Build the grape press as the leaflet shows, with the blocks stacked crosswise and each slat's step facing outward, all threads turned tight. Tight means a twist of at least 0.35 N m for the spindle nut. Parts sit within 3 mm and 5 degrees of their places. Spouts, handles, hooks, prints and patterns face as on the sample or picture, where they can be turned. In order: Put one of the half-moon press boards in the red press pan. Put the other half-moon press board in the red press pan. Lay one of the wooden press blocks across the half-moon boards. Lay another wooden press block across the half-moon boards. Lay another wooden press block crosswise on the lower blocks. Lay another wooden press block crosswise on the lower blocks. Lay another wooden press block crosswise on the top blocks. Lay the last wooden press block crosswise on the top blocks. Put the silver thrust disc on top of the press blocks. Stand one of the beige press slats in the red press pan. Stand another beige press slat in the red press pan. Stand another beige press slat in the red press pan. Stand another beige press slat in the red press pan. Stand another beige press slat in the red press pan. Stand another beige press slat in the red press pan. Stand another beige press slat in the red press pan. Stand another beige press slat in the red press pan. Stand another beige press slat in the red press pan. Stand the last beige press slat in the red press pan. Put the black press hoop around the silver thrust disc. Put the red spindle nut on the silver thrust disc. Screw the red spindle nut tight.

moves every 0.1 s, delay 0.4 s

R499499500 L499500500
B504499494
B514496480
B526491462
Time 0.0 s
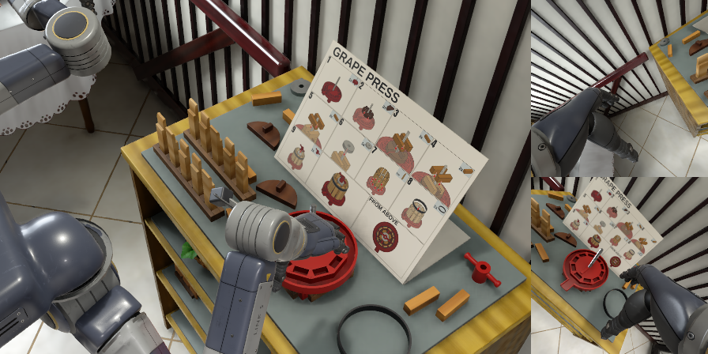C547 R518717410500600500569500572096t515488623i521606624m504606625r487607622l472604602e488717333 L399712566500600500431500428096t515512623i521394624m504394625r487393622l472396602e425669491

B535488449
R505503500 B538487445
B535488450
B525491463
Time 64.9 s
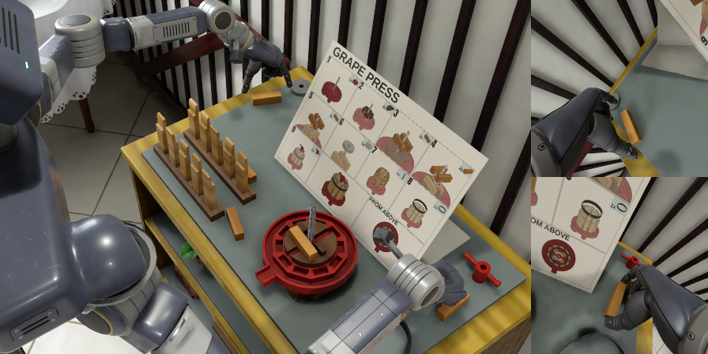C547 R579762425491599515586500551046t515505625i515587625m506544564r490541557l478541552e508723346 L507762570500600500402500482067t515509624i515398625m506456575r490460566l479461560e410703536

R483492511500482500500
R484495509500482501500
R484496509500482501500
R484496510500482500500
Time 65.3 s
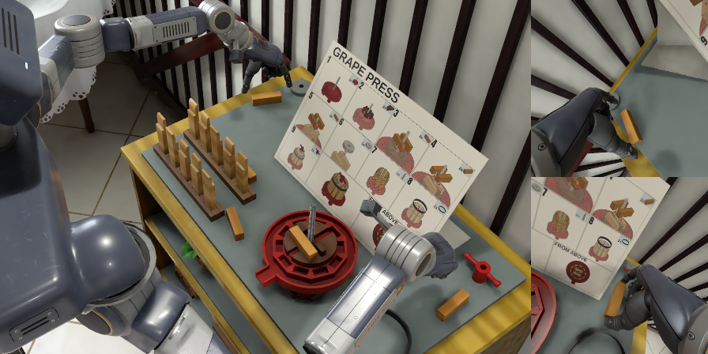C547 R571750430490599514579499561047t515505625i515587625m506545562r490542556l478542551e511720345 L507762570500600500402500482067t515509624i515398625m506456575r490460566l479461560e410703536

R484497510500482500500
R485498509501482500500e506496508
R485498509501482500500
R485498509500482500500
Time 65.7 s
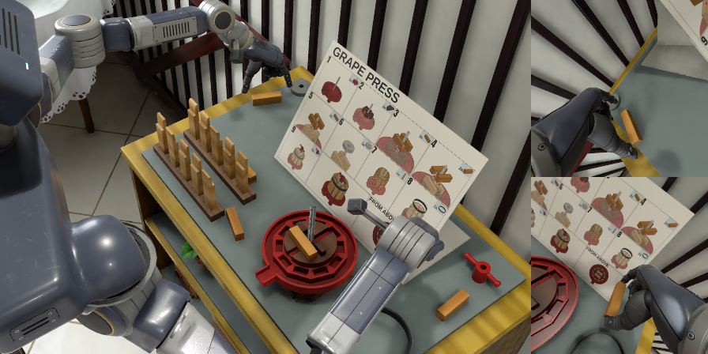C547 R564748435486599510560500580047t515505625i515587625m506545562r490543556l478542551e512719348 L507762570500600500402500482067t515509624i515398625m506456575r490460566l479461560e410703536

R486498509500482500500
R486498509500482500500
R485499509500482501500
R485499509500482501500
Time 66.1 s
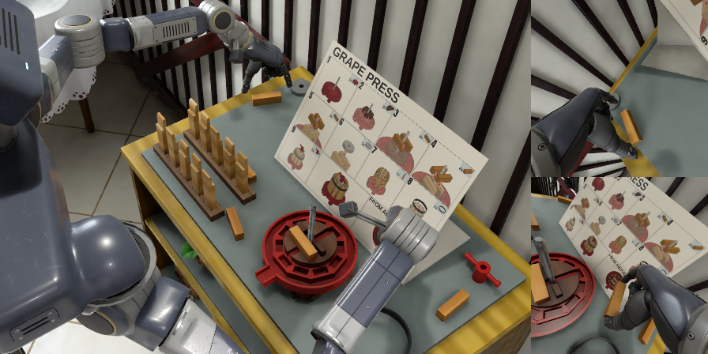C547 R557747439484599506536500593047t515505625i515587625m506545562r490543556l478542551e514718351 L507762570500600500402500482067t515509624i515398625m506456575r490460566l479461560e410703536

R485498509500482500500e507493514
R484498508500482500500
R484498508500482500500
R484499509500482500500
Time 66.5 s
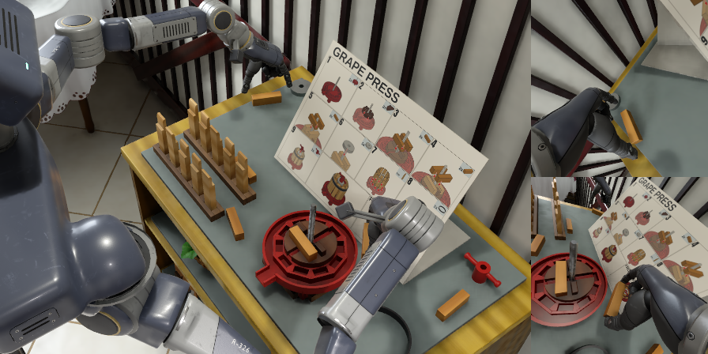C547 R551747443482598502509500600047t515505625i515587625m506545562r490543556l478542551e517717357 L507762570500600500402500482067t515509624i515398625m506456575r490460566l479461560e410703536

R484499510500482500500
R483500510500482500500
R482500509500482500500
R481501508500483500500
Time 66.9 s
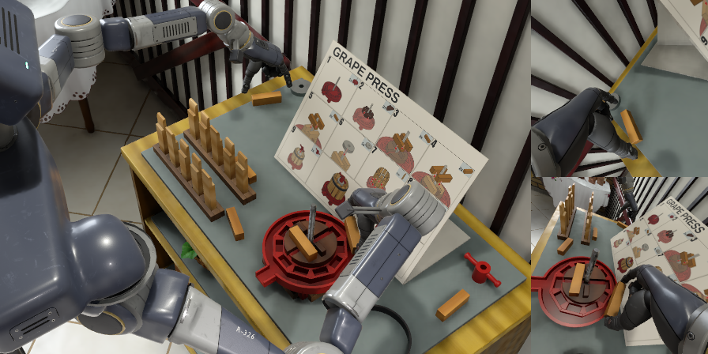C547 R545746447483598497482500598047t515505625i515587625m506545562r490543556l478542551e520714363 L507762570500600500402500482067t515509624i515398625m506456575r490460566l479461560e410703536

R482503507500485500500e503496514
R483507504500490500500
R488507501500494500500
R494504499
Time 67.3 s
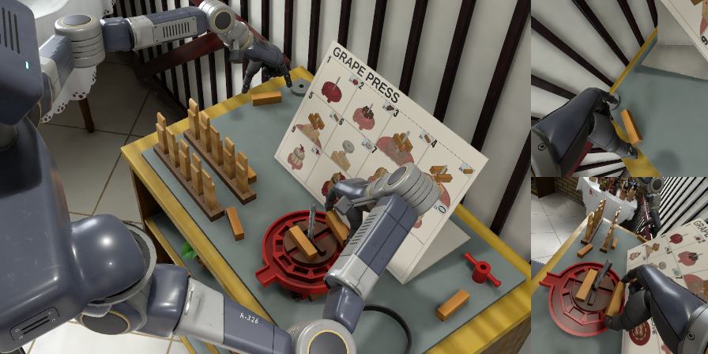C547 R539746451484598493459500591047t515505625i515587625m506545562r490543556l478542551e521713369 L507762570500600500402500482067t515509624i515398625m506456575r490460566l479461560e410703536

hold
Rt500514500
hold
R498502499
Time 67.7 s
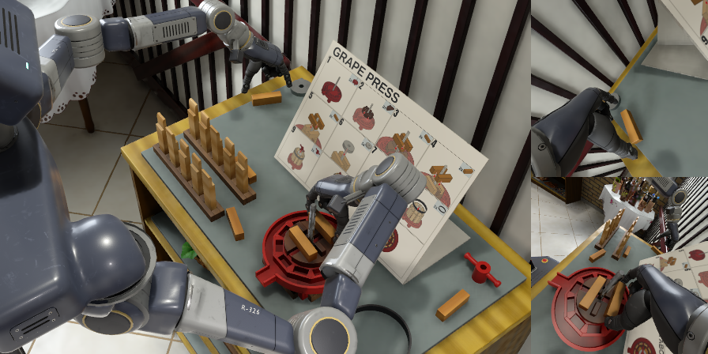C547 R532749453486598490443500582047t515505625i515587625m506545562r490543556l478542551e522714372 L507762570500600500402500482067t515509624i515398625m506456575r490460566l479461560e410703536

R496506498
R496508497
R497508497
R498506498
R499502499
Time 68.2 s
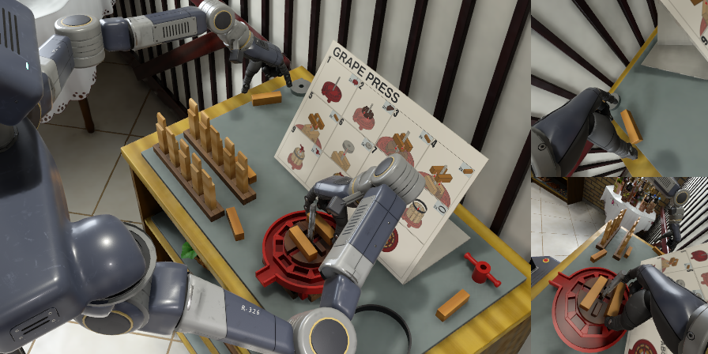C547 R532750453486598490444500583047t515505625i515587625m506545562r490543556l478542551e521715372 L507762570500600500402500482067t515509624i515398625m506456575r490460566l479461560e410703536

hold
hold
Rt500507500i500493500
Rt501500500i500499500
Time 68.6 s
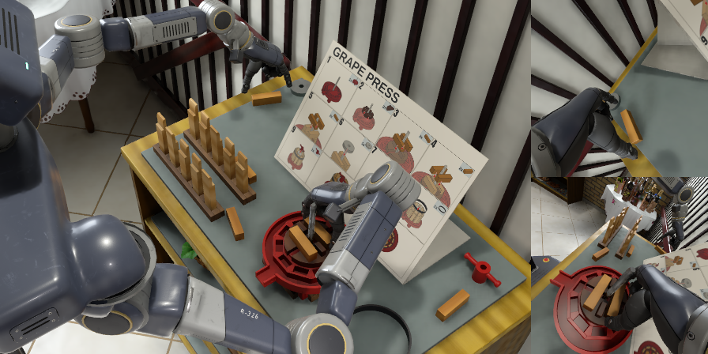C547 R531753452486598490444500583047t515505625i515587625m506545562r490543556l478542551e520716371 L507762570500600500402500482067t515509624i515398625m506456575r490460566l479461560e410703536

Rt500498500i500501500
Rt500498500i500503500
Rt499497500i500504500
Rt500495500i500507500m500499503r500499502l500499501
Rt500497500m500499507r500496504l500500503
Rm500498507r500499505l500499503
Rm500500506r500499503l501497504
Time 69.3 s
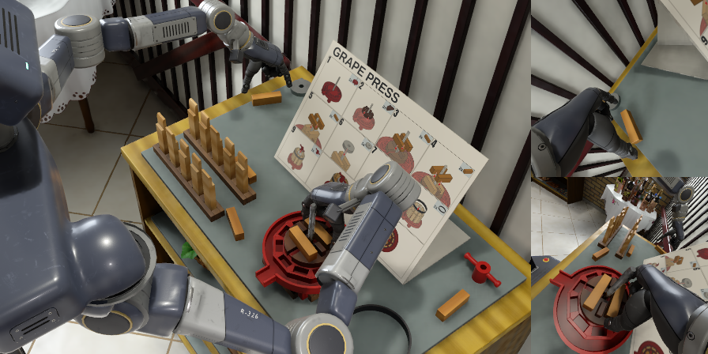C547 R531753453486598490444500583051t515502625i515590625m506545562r490543556l478542551e520716371 L507762570500600500402500482067t515509624i515398625m506456575r490460566l479461560e410703536

Rm500500505r500501505l501498505
Rt500499500
Rm500500502l500501503
Rr500500502
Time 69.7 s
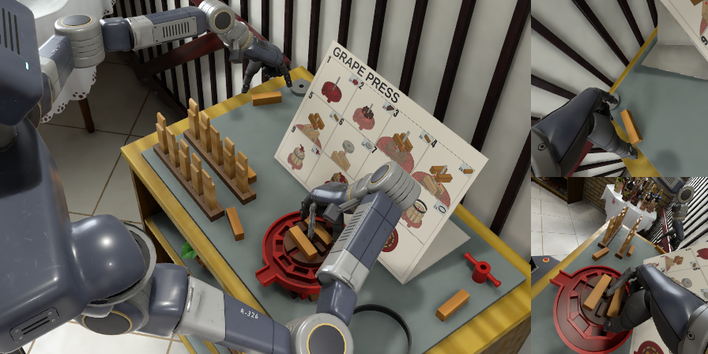C547 R531753453486598490444500583056t515498625i515596625m506543569r490541560l478541554e520716371 L507762570500600500402500482067t515509624i515398625m506456575r490460566l479461560e410703536

R499495499t501494499i500506499
R499486499m500500501r500499501l501500500
R500478500502501497500
R501475501505501493500t500498500
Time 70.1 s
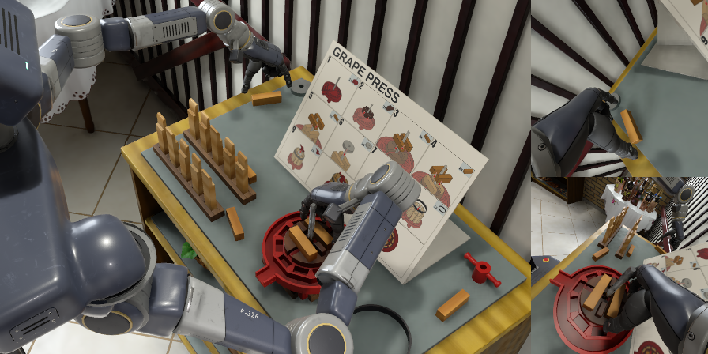C547 R531753453486598490444500583058t515497625i515596625m506543573r490541565l478539559e520716371 L507762570500600500402500482067t515509624i515398625m506456575r490460566l479461560e410703536

R501477500508501489500e501493487
R499480499510501486500
R497483498510502485500
R497484497510502485500
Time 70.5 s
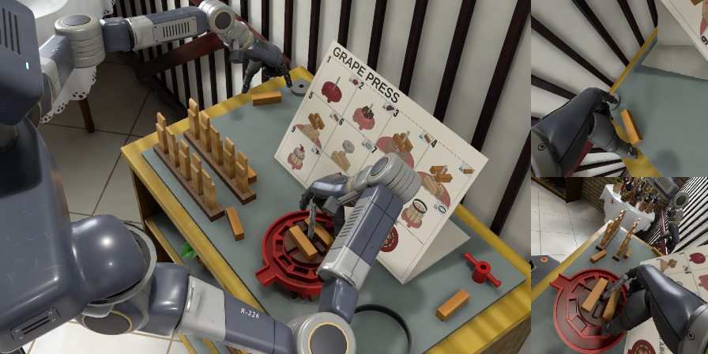C547 R531745453490599493445500583066t515491624i515602624m506543574r490541566l479539559e521714370 L507762570500600500402500482067t515509624i515398625m506456575r490460566l479461560e410703536

R497485497510501485500
R496486497510501484500
R495487497510501484500e492506482
R493487496510502485500e491507482
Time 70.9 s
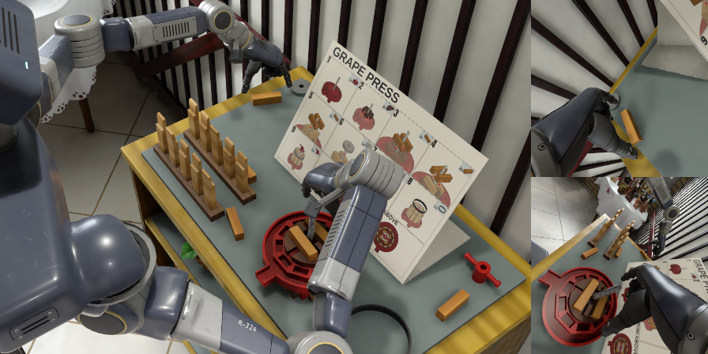C547 R532737453513599508447500585067t515491624i515602624m506543574r490540566l479539559e519714361 L507762570500600500402500482067t515509624i515398625m506456575r490460566l479461560e410703536

R491488494510502485500e488510482
R490489492510501484500
R488492491509501484500
R486495489509501485500
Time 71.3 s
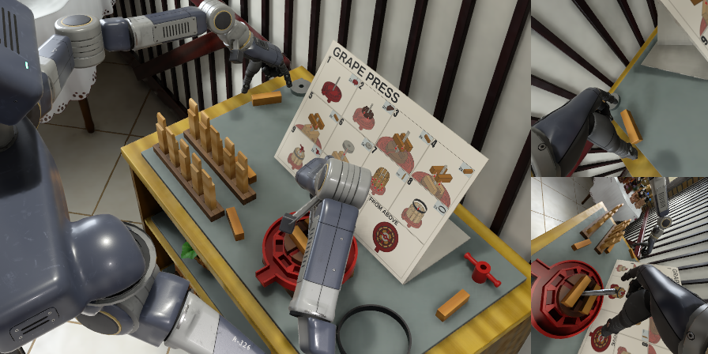C547 R531732453533592520448500585067t515491624i515602624m506543574r490540566l479539559e517716355 L507762570500600500402500482067t515509624i515398625m506456575r490460566l479461560e410703536

R485503488508501488500
R484514487504501493500
R487525490501500497500
R492533494e471521490
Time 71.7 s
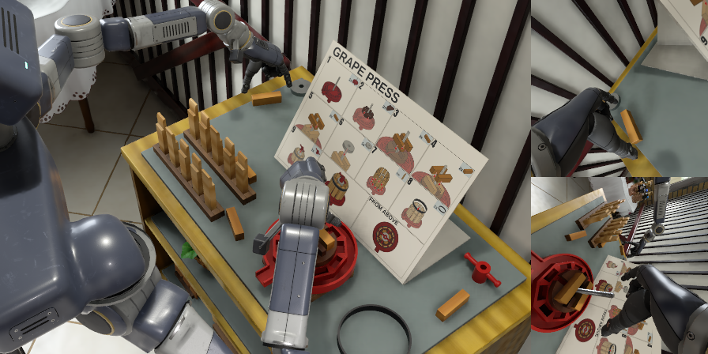C547 R527727449556576532450500587067t515491624i515602624m506543574r490540566l479539559e507724345 L507762570500600500402500482067t515509624i515398625m506456575r490460566l479461560e410703536

R496534497500500500500e475517493
R498527498e481513496
R499517499
R499507499
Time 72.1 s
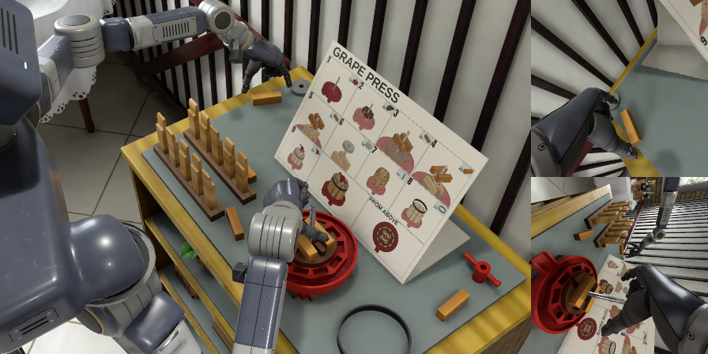C547 R522737446562570535451500587067t515491624i515602624m506543574r490540566l479539559e494735340 L507762570500600500402500482067t515509624i515398625m506456575r490460566l479461560e411703536

hold
hold
R499510499500501500500t500505500i500493501
R499519500500502500500t500513500i500485501
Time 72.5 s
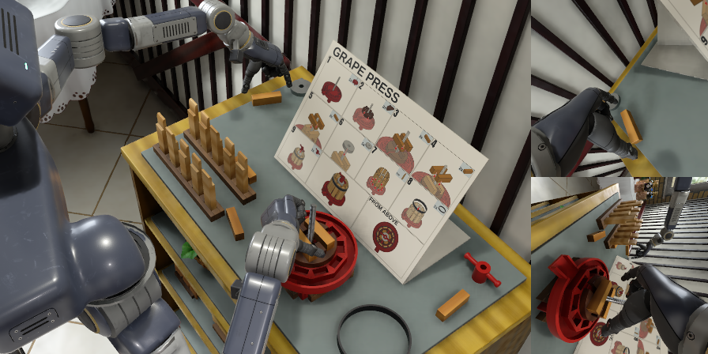C547 R522745445562570535451500587067t515491624i515602624m506543574r490540566l479539559e488739339 L507762570500600500402500482067t515509624i515398625m506456575r490460566l479461560e411703536

R500519500t500512500i500486501
R499515499t500511500i500490500
R499509499t500502500i500501500
Rt501505500i501496500m500500499
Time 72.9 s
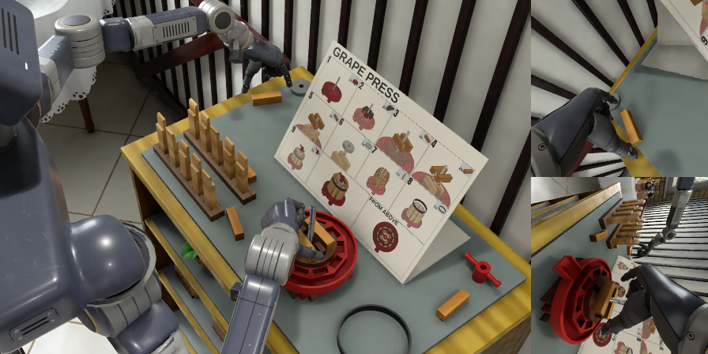C547 R522749445562571534452500588056t515497625i515594625m506543574r490540566l479539559e485741339 L507762570500600500402500482067t515509624i515398625m506456575r490460566l479461560e411703536

Rt502511500i501489500m500500497r500500497l500500498
Rt502515500i501484500
Rm500500497r500500497l500500497
Rt502517500i501484500m500500497r500500497
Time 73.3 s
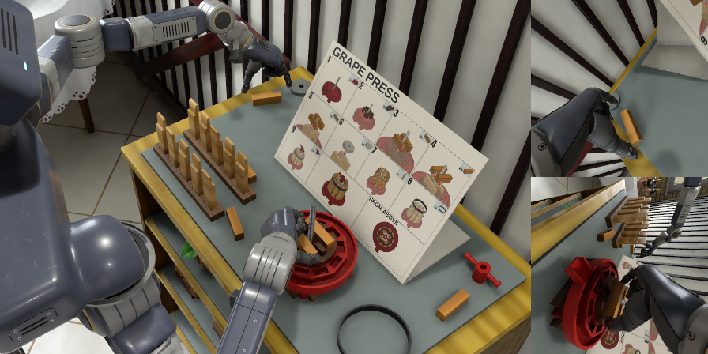C547 R522753445563570534453500588048t514504624i515589625m506543574r490540566l479539559e482742338 L507762570500600500402500482067t515509624i515398625m506456575r490460566l479461560e411703536

Rm500500497l501501498
Rm500500497r500500497l501501498
hold
R500499499i501484499m500500497r499500497l500500498
R499492499
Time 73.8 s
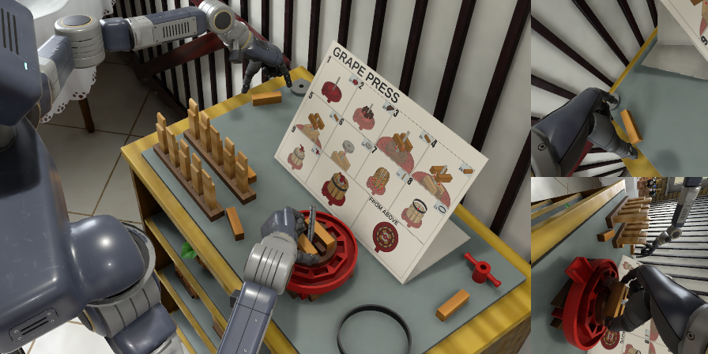C547 R522753446562571534452500588046t515505624i515587626m506543570r491540561l479540556e482742338 L507762570500600500402500482067t515509624i515398625m506456575r490460566l479461560e411703536

R498485499500499500500m500500497r500501498l500500498
R495484496500495500500
R492489494500491500500
R496497497500493500500m500501499r499501499l500501499
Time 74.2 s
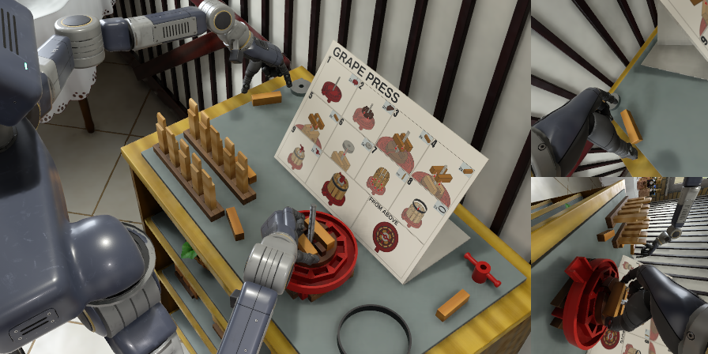C547 R522752445562571534452500588046t515505624i515587626m506543566r490540558l479540553e483742338 L507762570500600500402500482067t515509624i515398625m506456575r490460566l479461560e411703536

R501505500500497500500
R502506501
Rm500501499r500501499
hold
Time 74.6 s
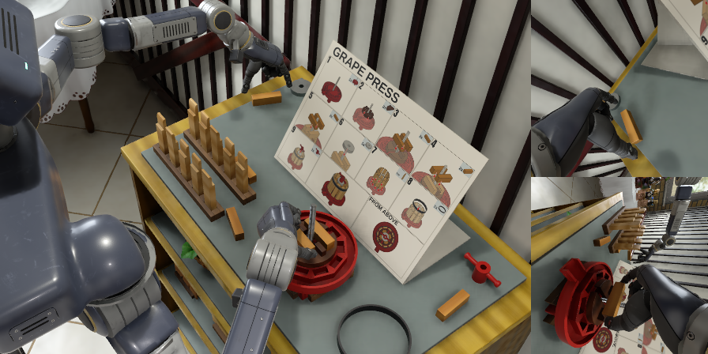C547 R520748444559571539445500583046t516505624i515587626m506544564r490541557l479541552e486738336 L507762570500600500402500482067t515509624i515398625m506456575r490460566l479461560e410703536

hold
R500504501500500499500
R502509503
R502509503
R500507501
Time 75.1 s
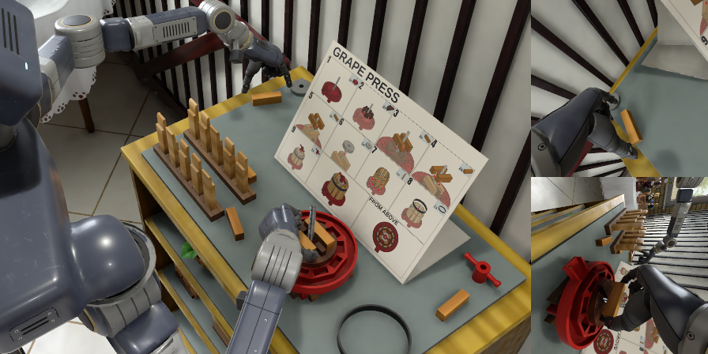C547 R520749445559571539444500583046t516505624i515587626m506545563r490542556l478541551e486738336 L507762570500600500402500482067t515509624i515398625m506456575r490460566l479461560e411703536

R499504500
hold
hold
hold
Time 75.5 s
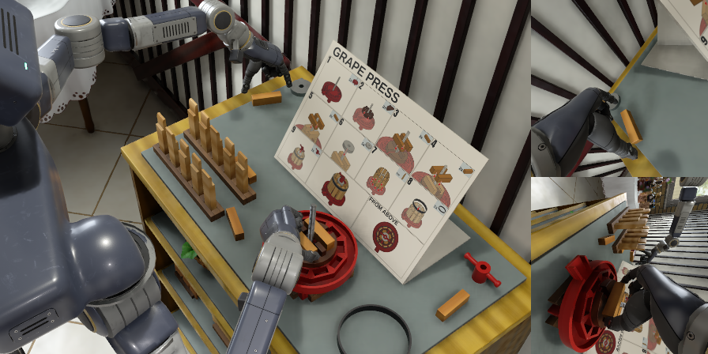C547 R521753446559570539444501583047t516505624i515587626m506545562r490543556l478541551e485739337 L507762570500600500402500482067t515509624i515398625m506456575r490460566l479461560e411703536

Rt501512500i501488500
Rt500504500i500496500
Rt500499500i500501500
Rt500498500i500502500
R500499499t500497500i500503500
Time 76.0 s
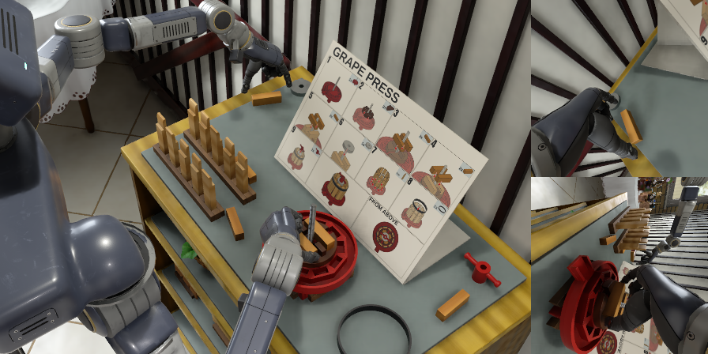C547 R521753446559570539444501583049t515503624i515589625m506545562r490543556l478541551e485740337 L507762570500600500402500482067t515509624i515398625m506456575r490460566l479461560e411703536

Rt500496500i500504500
Rt500492500i500509500m500499505r500500503l500500503
Rm500498507r500499503l500499503
Rm500499508r500498507l501498506
Rm500500506r500499504
Rm500500504r500500504l500500503
Rm500500503r500500502l500500502
